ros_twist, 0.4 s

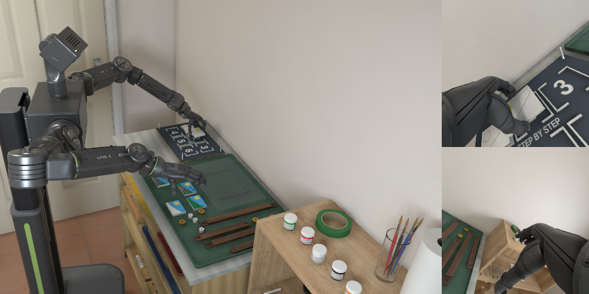R 463 -389 1157, 42 -4 -91, 90 -8 42, 81, tips 13 -10 103, 18 89 104, 3 90 105, -11 90 102, -24 88 86. L 615 414 895, 6 -4 -100, -96 -27 -4, 52, tips 13 -8 104, 20 -72 105, 5 -72 105, -8 -36 47, -19 -35 42. Base. Camera 296 -1507 2000, 19 83 -52, 98 -19 6

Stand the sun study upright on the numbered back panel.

right_twist: {linear: {x: 0.000, y: -0.001, z: 0.000}, angular: {x: 0.00, y: 0.00, z: 0.00}}
right_gripper: {position: 0.081}
right_thumb: {thumb_x: 0.000, thumb_y: 0.000, thumb_z: 0.000}
right_index: {index_x: 0.000, index_y: 0.000, index_z: 0.000}
right_middle: {middle_x: 0.000, middle_y: 0.000, middle_z: 0.000}
right_ring: {ring_x: 0.000, ring_y: 0.000, ring_z: 0.000}
right_little: {little_x: 0.000, little_y: 0.000, little_z: 0.000}
left_twist: {linear: {x: -0.002, y: -0.001, z: -0.009}, angular: {x: 0.00, y: 0.00, z: 0.00}}
left_gripper: {position: 0.037}
left_thumb: {thumb_x: 0.000, thumb_y: 0.000, thumb_z: 0.000}
left_index: {index_x: 0.000, index_y: 0.000, index_z: 0.000}
left_middle: {middle_x: 0.000, middle_y: 0.000, middle_z: 0.000}
left_ring: {ring_x: 0.000, ring_y: 0.000, ring_z: 0.000}
left_little: {little_x: 0.000, little_y: 0.000, little_z: 0.000}
cmd_vel: {linear: {x: 0.000, y: 0.000}, angular: {z: 0.000}}
